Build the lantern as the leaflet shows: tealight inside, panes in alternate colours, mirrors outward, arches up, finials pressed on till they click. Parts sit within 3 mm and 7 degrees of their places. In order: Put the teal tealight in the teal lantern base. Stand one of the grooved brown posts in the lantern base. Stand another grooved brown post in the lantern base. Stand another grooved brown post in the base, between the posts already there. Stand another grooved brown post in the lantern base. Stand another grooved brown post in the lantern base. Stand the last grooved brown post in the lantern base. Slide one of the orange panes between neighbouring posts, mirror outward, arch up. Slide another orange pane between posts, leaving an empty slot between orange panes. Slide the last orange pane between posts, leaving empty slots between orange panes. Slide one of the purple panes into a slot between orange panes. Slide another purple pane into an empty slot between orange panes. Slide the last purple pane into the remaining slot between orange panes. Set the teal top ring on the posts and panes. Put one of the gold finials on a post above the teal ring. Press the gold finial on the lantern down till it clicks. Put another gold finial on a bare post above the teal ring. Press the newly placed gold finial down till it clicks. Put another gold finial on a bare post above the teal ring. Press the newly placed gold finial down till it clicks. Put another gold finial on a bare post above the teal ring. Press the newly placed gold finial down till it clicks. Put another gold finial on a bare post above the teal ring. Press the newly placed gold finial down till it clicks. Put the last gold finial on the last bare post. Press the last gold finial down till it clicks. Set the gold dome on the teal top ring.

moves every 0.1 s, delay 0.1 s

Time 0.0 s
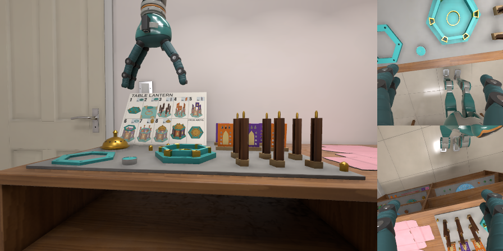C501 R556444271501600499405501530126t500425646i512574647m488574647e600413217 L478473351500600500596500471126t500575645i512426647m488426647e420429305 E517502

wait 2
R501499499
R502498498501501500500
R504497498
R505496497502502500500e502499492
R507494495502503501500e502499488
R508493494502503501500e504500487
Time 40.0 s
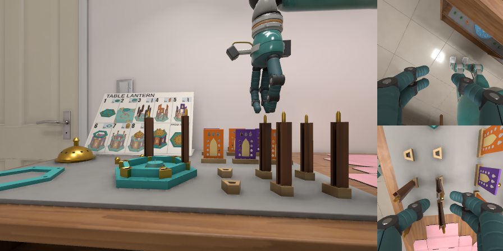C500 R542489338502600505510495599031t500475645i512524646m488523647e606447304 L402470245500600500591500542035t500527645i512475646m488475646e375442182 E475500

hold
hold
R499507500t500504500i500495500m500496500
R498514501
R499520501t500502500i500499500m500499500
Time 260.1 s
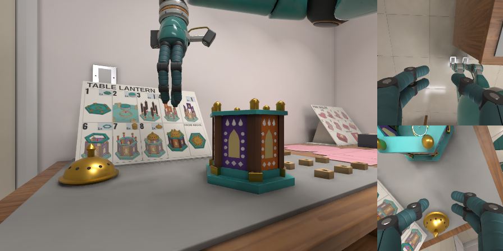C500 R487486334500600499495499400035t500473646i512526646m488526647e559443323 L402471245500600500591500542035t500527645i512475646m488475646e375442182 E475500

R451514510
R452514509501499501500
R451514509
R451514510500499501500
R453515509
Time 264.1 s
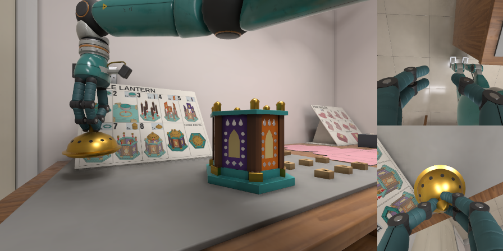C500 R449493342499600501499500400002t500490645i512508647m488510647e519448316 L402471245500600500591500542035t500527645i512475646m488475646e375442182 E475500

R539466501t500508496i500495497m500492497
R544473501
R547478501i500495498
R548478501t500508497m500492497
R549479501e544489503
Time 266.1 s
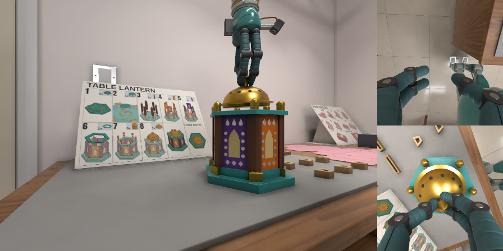C500 R531474343499600500499500400001t500491645i512508646m488509647e594437309 L402471245500600500591500542035t500527645i512475646m488475646e375442182 E475500

R500502500
hold
hold
hold
R499500500498500501500
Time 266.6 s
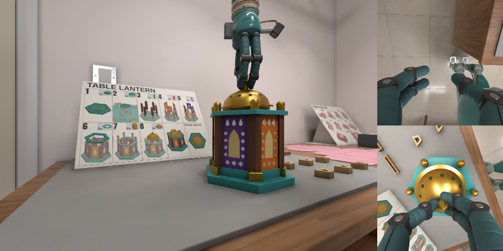C500 R531474343499600500499500400001t500491645i512508646m488509647e594437309 L402471245500600500591500542035t500527645i512475646m488475646e375442182 E475500

R499501501496500502500
R499503502495500503500
R500504501496500502500
R500504501498500501500
R500504500499500501500
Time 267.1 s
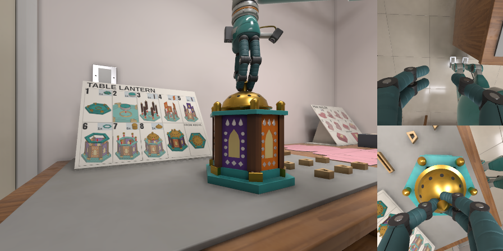C500 R531476343496600493499493400001t500491645i512508646m488509647e594439310 L402471245500600500591500542035t500527645i512475646m488475646e375442182 E475500

R500505500
R500505500
R500504500
R500500500
hold
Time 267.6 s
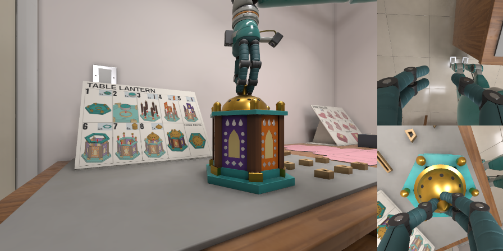C500 R531477343495600493499493400001t500491645i512508646m488509647e594439310 L402471245500600500591500542035t500527645i512475646m488475646e375442182 E475500

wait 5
Rt500503498i500499499m500497498
Rt500493500i500508500m500507499
Rt500486501i500515501m500514500
R500499500t500484501i500516501m500515500
Rt500489500
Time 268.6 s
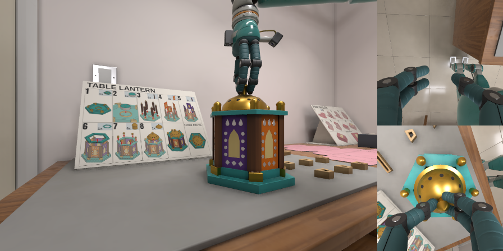C500 R531477343495600493499493400017t500482645i512517646m488517646e594439310 L402471245500600500591500542035t500527645i512475646m488475646e375442182 E475500

Ri500505500m500505500
Rt500499500
hold
hold
hold
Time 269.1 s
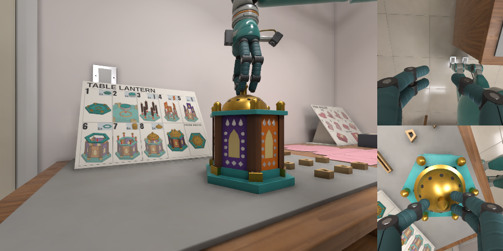C500 R531477343495600493499493400032t500475645i512524647m488524647e594439310 L402471245500600500591500542035t500527645i512475646m488475646e375442182 E475500

hold
R500499500
hold
R500499500
hold
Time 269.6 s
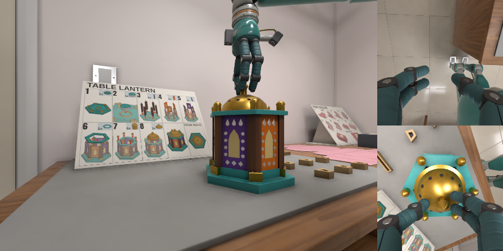C500 R531477343495600493499493400032t500475646i512524647m488524647e594439310 L402471245500600500591500542035t500527645i512475646m488475646e375442182 E475500

R500499500
R500494500
R500487500
R500478500
R500471500
R500466500
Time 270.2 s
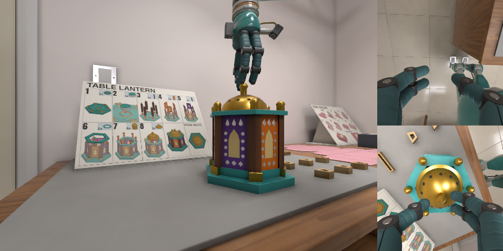C500 R531469343495600493499493400032t500475646i512524647m488524647e592436310 L402471245500600500591500542035t500527645i512475646m488475646e375442182 E475500

R500467500
R499473499
R500481500
R500490500
hold
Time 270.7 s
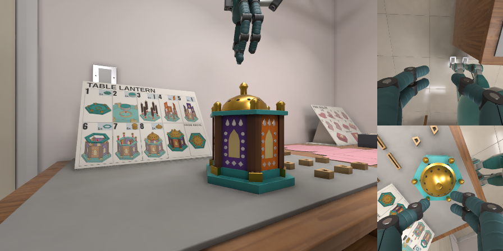C500 R531455343495600493499493400032t500475646i512524647m488524647e587432310 L402471245500600500591500542035t500527645i512475646m488475646e375442182 E475500

hold
R500500500
hold
hold
hold
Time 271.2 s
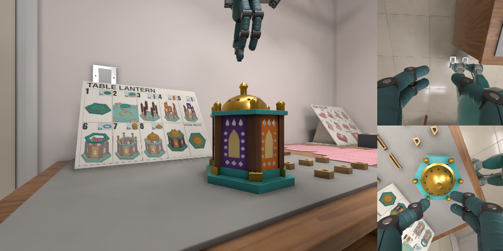C500 R531455343495600493499493400032t500475646i512524647m488524647e587432310 L402471245500600500591500542035t500527645i512475646m488475646e375442182 E475500

hold
hold
hold
hold
hold
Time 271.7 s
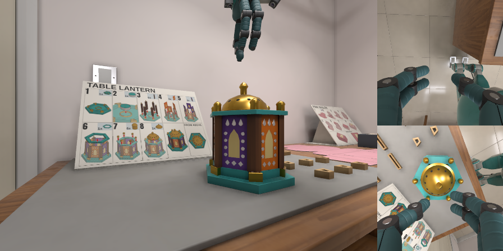C500 R531455343495600493499493400032t500475646i512524647m488524647e587432310 L402471245500600500591500542035t500527645i512475646m488475646e375442182 E475500

done
